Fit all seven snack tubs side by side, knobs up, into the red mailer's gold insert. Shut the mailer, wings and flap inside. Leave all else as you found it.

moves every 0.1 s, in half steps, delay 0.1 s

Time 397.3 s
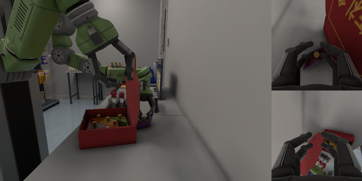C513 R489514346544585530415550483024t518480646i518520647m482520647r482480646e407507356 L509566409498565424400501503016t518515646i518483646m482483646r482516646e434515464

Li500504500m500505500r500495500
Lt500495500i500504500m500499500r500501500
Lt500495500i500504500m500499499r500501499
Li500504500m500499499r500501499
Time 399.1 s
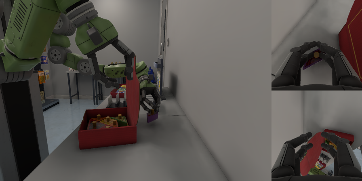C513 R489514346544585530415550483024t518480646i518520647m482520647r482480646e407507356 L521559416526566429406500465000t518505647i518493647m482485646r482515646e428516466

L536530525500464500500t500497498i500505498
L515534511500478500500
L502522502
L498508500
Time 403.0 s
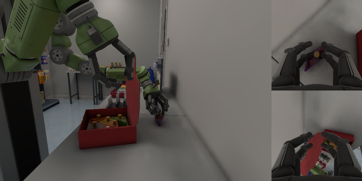C513 R489514346544585530415550483024t518480646i518520647m482520647r482480646e407507356 L530567422536566434412501453024t518520646i518480647m482480647r482520647e431517467

Lt500496500i500506500m500505500r500495500
Lt500496501i500506500m500505500r500495500
Lt500496501i500506500m500505500r500495500
Lt500495500i500506500m500501500r500499500
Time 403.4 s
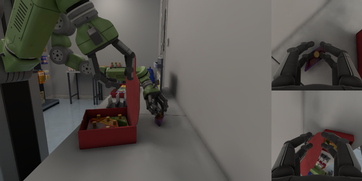C513 R489514346544585530415550483024t518480646i518520647m482520647r482480646e407507356 L530567422536566434412501453013t518515647i518486647m482485647r482515647e431517467

Lt500494499i500506499
Lt500494499i500506499r500500499
Lt500495500
Lt500496500i500503500
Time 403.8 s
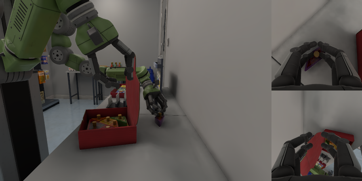C513 R489514346544585530415550483024t518480646i518520647m482520647r482480646e407507356 L530567422536566434412501453000t518508646i518493647m482485647r482515647e431517467

Lt500498499i500504498m500507498r500493498
Lt500498498i500505497
L498492500500502500500t500497498i500507497m500508498r500491498
L496480499500506500500i500506498
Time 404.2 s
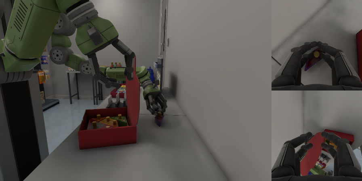C513 R489514346544585530415550483024t518480646i518520647m482520647r482480646e407507356 L530567422536566434412501453000t518507647i518494646m482486647r482514647e431517467

L489470494500514500500
L473470485500522500500
L461476477500530500500m500508497
L456486474498534500500
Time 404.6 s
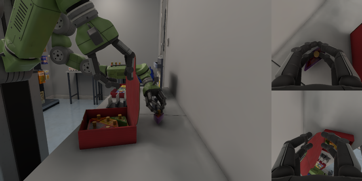C513 R489514346544585530415550483024t518480646i518520647m482520647r482480646e407507356 L527562420530566431408501461000t518507646i518495647m482486647r482513647e432515467

L456490472498536500500
L453498471500536500500
L451504471500534500500i500505498
L451512471500532500500t500497499
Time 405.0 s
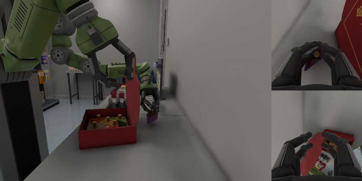C513 R489514346544585530415550483024t518480646i518520647m482520647r482480646e407507356 L518560414512566425401501485000t518507646i518495647m482486647r482513647e433514466

L461520477500526500500i500504498
L475528487500516500500
L487524495
L494512499
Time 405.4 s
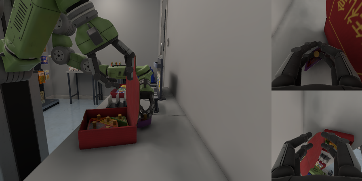C513 R489514346544585530415550483024t518480646i518520647m482520647r482480646e407507356 L510565409498566425400501503000t518507647i518495646m482486647r482513647e434514464

L498502500500500500500
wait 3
Lt500499499i500502499m500506498r500494498
Lt500505499i500495499m500501498r500499498
Lt500512500i500487500m500496499r500505499
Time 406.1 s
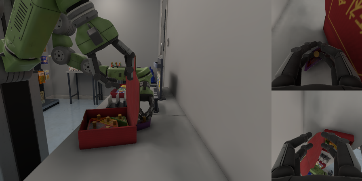C513 R489514346544585530415550483024t518480646i518520647m482520647r482480646e407507356 L509567409498566425400501504000t518507647i518495646m482486647r482513647e434515464

Lt500513500i500485500m500494499r500506499
Li500488501m500494500r500506500
Lt500503500
Li500498500m500499500
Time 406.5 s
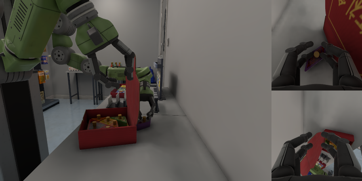C513 R489514346544585530415550483024t518480646i518520647m482520647r482480646e407507356 L509566409498566425400501504023t518520646i518481646m482481646r482519646e434515464

hold
L498490500i500501500
L498474500
L500456500
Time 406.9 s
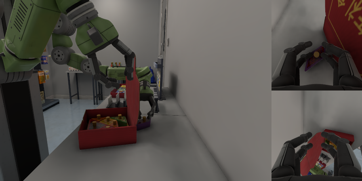C513 R489514346544585530415550483024t518480646i518520647m482520647r482480646e407507356 L509565409498566425400501503025t518520646i518480646m482480646r482520646e434515464

L501442496
L502454491
L505484487496502501500
L503508493
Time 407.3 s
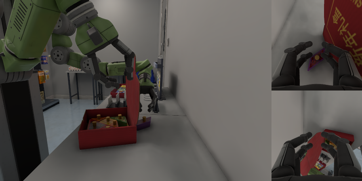C513 R489514346544585530415550483024t518480646i518520647m482520647r482480646e407507356 L510556407498566425400501503024t518520646i518480646m482480646r482520647e434512464

L494518509500500502500
L489514516
L492506510
hold
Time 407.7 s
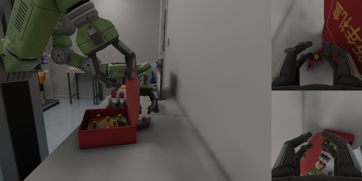C513 R490514346544585530415550483024t518480646i518520647m482520647r482480646e407507356 L509559409497565424400500504024t518520646i518480646m482480646r482520647e434512464

hold
L498500500
L498508500
L498522500
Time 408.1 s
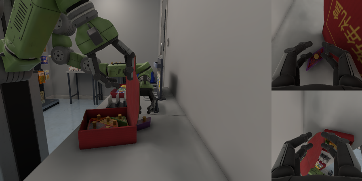C513 R489514346544585530415550483024t518480646i518520647m482520647r482480646e407507356 L509559409497565424400500504024t518520646i518480646m482480646r482520646e434512464

L498530500
L498532500
L500522500
L498512502
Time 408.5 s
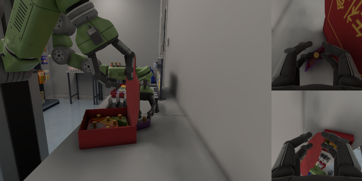C513 R489514346544585530415550483024t518480646i518520647m482520647r482480646e407507356 L509566408497565424400499504024t518520646i518480646m482480646r482520647e435514464

hold
hold
hold
Lt500496500i500505500m500505500r500495500
hold
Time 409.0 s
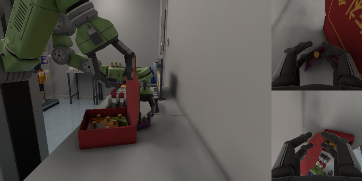C513 R489514346544585530415550483024t518480646i518520647m482520647r482480646e407507356 L509567409497565424400500504024t518520646i518480647m482480646r482520647e435515464

Lt500496500i500505500r500495500
Lt500496500i500505500m500505500r500495500
L498498500t500496500i500505500m500505500r500495500
Lt500496500i500505500m500505500r500495500
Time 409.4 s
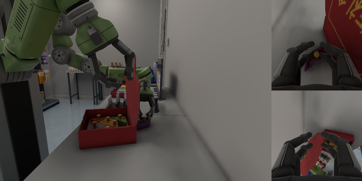C513 R489514346544585530415550483024t518480646i518520647m482520647r482480646e407507356 L509567409497565424400500504013t518515646i518486647m482485647r482515647e435515464

Lt500496500i500505500m500499500r500500499
Lt500496500i500505500m500499499r500500499
Lt500496500i500505500
Lt500496501i500505500
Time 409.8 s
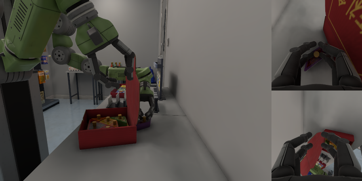C513 R489514346544585530415550483024t518480646i518520647m482520647r482480646e407507356 L509567409497565424400500504002t518510646i518492647m482484647r482515647e435515464

Lt500496500i500503500
Lt500499500m500501500r500499500
Lt500497498i500507497m500506498r500494498
Li500506497
L503488504500496500500r500495498
L509472506500490500500e492500502
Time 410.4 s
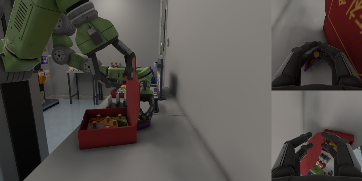C513 R489514346544585530415550483024t518480646i518520647m482520647r482480646e407507356 L509567409497565424400500504000t518508647i518495647m482485646r482514646e435515464

L526464517502476500500e487502507
L549468533500458500500
L568484545500448500500
L575504550500444498500
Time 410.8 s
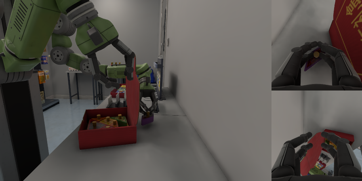C513 R489514346544585530415550483024t518480646i518520647m482520647r482480646e407507356 L515561412510566425401499486000t518508647i518495647m482485646r482514646e432515465

L564522542500452498500
L540532527500468500500m500504499
L519528513502482500500
Lt500498499i500504498
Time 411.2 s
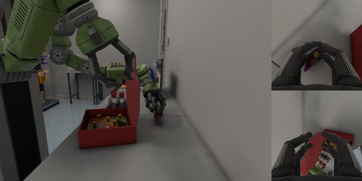C513 R489514346544585530415550483024t518480646i518520647m482520647r482480646e407507356 L529564421533566432410499456000t518508646i518495647m482486646r482514646e431517467

L498502500500498498500
hold
hold
hold
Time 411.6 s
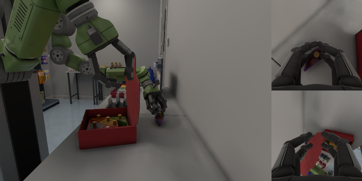C513 R489514346544585530415550483024t518480646i518520647m482520647r482480646e407507356 L530566421535565433412500453000t518508646i518495646m482485646r482514646e431518466

hold
Lt500499499i500502499m500503499r500497499
Lt500505500i500495500m500500499r500501500
Lt500510500i500487500m500496500r500505500
Lt500511500i500485500m500495500r500506500
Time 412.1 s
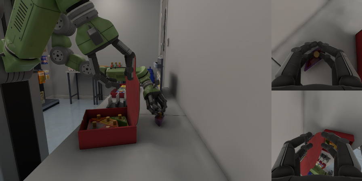C513 R489514346544585530415550483024t518480646i518520647m482520647r482480646e407507356 L530566421536565433412500453000t518509646i518494646m482485646r482514646e431518467

Li500489500m500495500r500506500
Lm500497500r500503500
hold
hold
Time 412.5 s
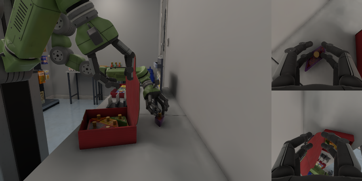C513 R489514346544585530415550483024t518480646i518520647m482520647r482480646e407507356 L530566421536565433412500453024t518520646i518481646m482480646r482520646e431518466

L498488500
L498470500
L499456496
L500454490
L498470492
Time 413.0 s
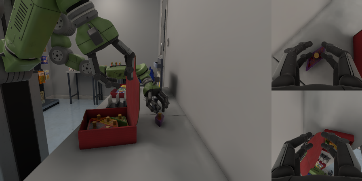C513 R489514346544585530415550483024t518480646i518520647m482520647r482480646e407507356 L530561421536565433412500453024t518520646i518480646m482480646r482520646e430516466

L497498505
L496512511
hold
L498502502
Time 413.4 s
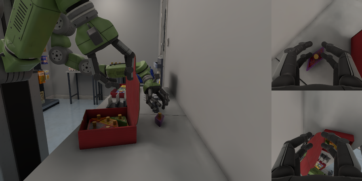C513 R489514346544585530415550483024t518480646i518520647m482520647r482480646e407507356 L530559421536565433412500453024t518520646i518480646m482480646r482520646e430516466

hold
hold
L498512500
L498526500
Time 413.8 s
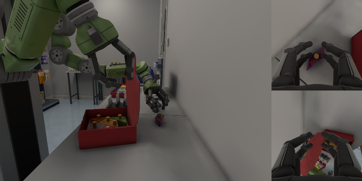C513 R489514346544585530415550483024t518480646i518520647m482520647r482480646e407507356 L530560421536565433412500453024t518520646i518480646m482480646r482520646e430516466

L498534500
L500528500
L498516500
L498504500
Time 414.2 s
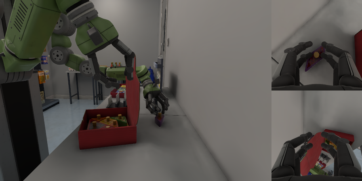C513 R489514346544585530415550483024t518480646i518520647m482520647r482480646e407507356 L530566421535565433412500453024t518520646i518480646m482480646r482520646e431517466

hold
hold
Lt500496500i500504500m500504500r500496500
hold
Lt500496500i500504500m500504500
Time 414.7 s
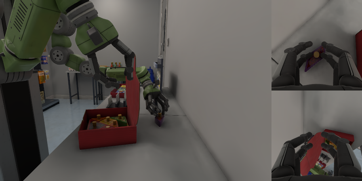C513 R489514346544585530415550483024t518480646i518520647m482520647r482480646e407507356 L530566421536565433412500453023t518519646i518481646m482480646r482520646e431518466

Lt500496500i500504500m500504500r500496500
Lt500496500i500504500m500504500r500496500
Lt500496500i500504500m500504500r500496500
Lt500496500i500504500m500499500r500501500
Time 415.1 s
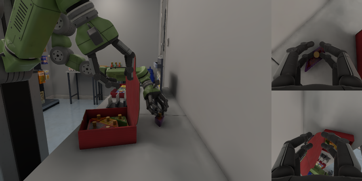C513 R489514346544585530415550483024t518480646i518520647m482520647r482480646e407507356 L530566421536565433412500453012t518514646i518486646m482484647r482515646e431518466

Lt500496500i500504500m500499500r500501500
Lt500496501i500504501
Lt500496500i500505500
Lt500495500i500505500
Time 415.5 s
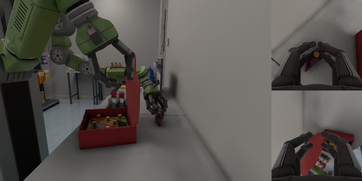C513 R489514346544585530415550483024t518480646i518520647m482520647r482480646e407507356 L530566421536565433412500453003t518509646i518490647m482484647r482516647e431518466

Lt500498499i500504498m500504499r500496499
Lt500495497i500508496m500510497r500490497
Lt500498500i500503500m500505500r500495500
L498492500500502500500t500497499i500504499m500503499r500497499
L496480499500506500500t500496499i500505498m500504498r500496498
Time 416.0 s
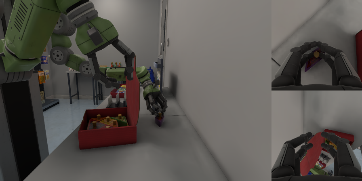C513 R489514346544585530415550483024t518480646i518520647m482520647r482480646e407507356 L530567421535565433412500453000t518506646i518494646m482486647r482514647e431518466

L487472495500514500500i500506497
L473472485500524500500
L461476477500530500500
L456484474500534500500
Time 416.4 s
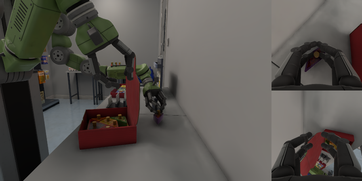C513 R489514346544585530415550483024t518480646i518520647m482520647r482480646e407507356 L527562419529566430408500462000t518506647i518494647m482486646r482514646e432516467

L454492475500536500500
L454496473500536500500
L454504473500534500500t500497499i500505498
L451512471500532500500t500497499
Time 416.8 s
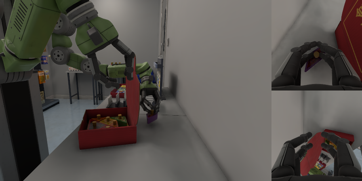C513 R489514346544585530415550483024t518480646i518520647m482520647r482480646e407507356 L518560414511566425401500485000t518506647i518494647m482486646r482514646e433514466

L459520478500526500500t500497498
L473528485500516500500i500504498
L487526495500508500500
hold
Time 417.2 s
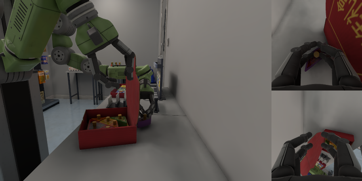C513 R489514346544585530415550483024t518480646i518520647m482520647r482480646e407507356 L509565409498566425400500504000t518506646i518494647m482486646r482514646e434515464

hold
Lt500498499
hold
hold
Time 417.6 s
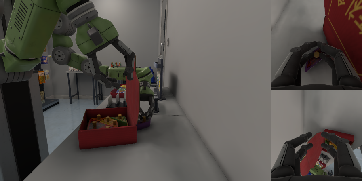C513 R489514346544585530415550483024t518480646i518520647m482520647r482480646e407507356 L509566409497566425400500505000t518506646i518493647m482486646r482514646e435515464

hold
hold
hold
Lt500499499i500502499m500503499r500497499
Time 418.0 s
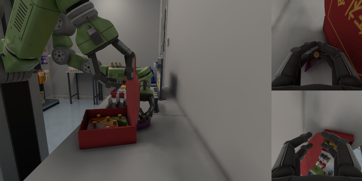C513 R489514346544585530415550483024t518480646i518520647m482520647r482480646e407507356 L509566409497566425400500505000t518507646i518494646m482486646r482514646e435515464

Lt500505500i500495500m500500499r500500499
Lt500512500i500488500m500496500r500504500
Lt500514500i500486500m500495500r500505500
Lm500495501r500505501
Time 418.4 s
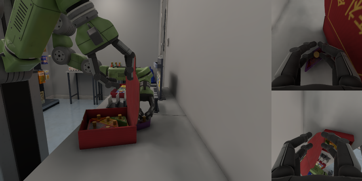C513 R489514346544585530415550483024t518480646i518520647m482520647r482480646e407507356 L509566409497566425400500505006t518511646i518490646m482484646r482516646e435515464

Lt500504500
Lm500499500r500501500
hold
L498492500t500499500i500501500
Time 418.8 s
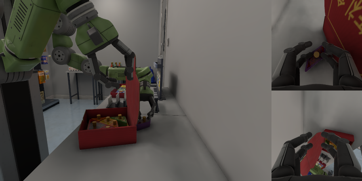C513 R489514346544585530415550483024t518480646i518520647m482520647r482480646e407507356 L509566409497566425400500505026t518521646i518479646m482480647r482520647e435515464

L498478500i500501500
L498462502
L500450502
L503458505
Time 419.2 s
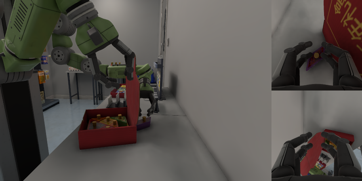C513 R489514346544585530415550483024t518480646i518520647m482520647r482480646e407507356 L509561409497566425400501505024t518520646i518480646m482480646r482520646e434514464

L508480509498498502500
L505502507
L495512495
L488512490500498500500
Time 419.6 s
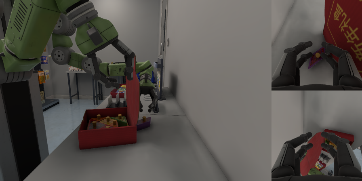C513 R489514346544585530415550483024t518480646i518520647m482520647r482480646e407507356 L510558410497565424400499504024t518520646i518480646m482480646r482520646e435512464

hold
L496500499
hold
hold
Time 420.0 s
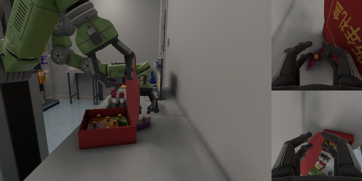C513 R489514346544585530415550483024t518480646i518520647m482520647r482480646e407507356 L509559408498565424400499503024t518520646i518480646m482480646r482520646e434513464

L498514502
L498528502
L498534500
L498528500
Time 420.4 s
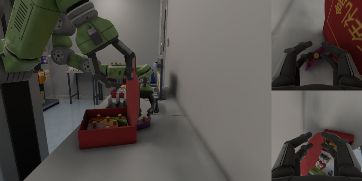C513 R489514346544585530415550483024t518480646i518520647m482520647r482480646e407507356 L509563409497565424400499503024t518520646i518480646m482480646r482520646e434514464

L498518500
hold
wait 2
Lt500496500i500504500m500504500r500496500
hold
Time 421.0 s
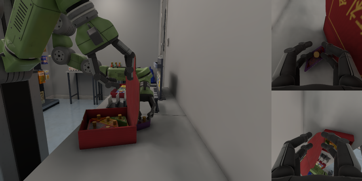C513 R489514346544585530415550483024t518480646i518520647m482520647r482480646e407507356 L509567408497565424400499503024t518520646i518480646m482480646r482520646e434515464

Lt500496500i500504500m500504500r500496500
Lt500496500i500504500m500505500r500496500
Lt500496500i500504500r500496500
Lt500496500i500504500m500505500r500495500
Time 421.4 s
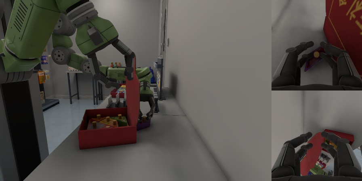C513 R489514346544585530415550483024t518480646i518520647m482520647r482480646e407507356 L509567408498565424400499503015t518515646i518484646m482484646r482516646e434515464

Lt500496500i500505500m500499500r500501500
Lt500496500i500504500
Lt500496500i500505500m500499499r500501499
Lt500496500i500505500
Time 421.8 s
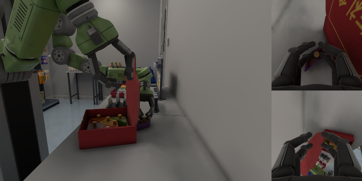C513 R489514346544585530415550483024t518480646i518520647m482520647r482480646e407507356 L509567408498565424400499503005t518510646i518489646m482484647r482516647e434515464

Lt500496500i500505500
Lt500501500i500501500m500502500r500498500
Lt500497498i500506497m500508498r500493498
Lt500495497i500508496m500510497r500490497
